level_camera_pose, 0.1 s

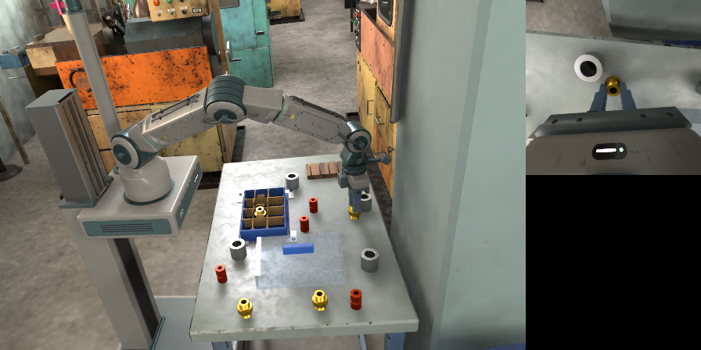R 185 752 1016, 0 100 0, 15 0 -99, 23. Base. Camera 796, -6 52 85, 99 11 0
R546688504500600500515500401023 B500500500

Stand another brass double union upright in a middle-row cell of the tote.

R546684504500600500514500401017
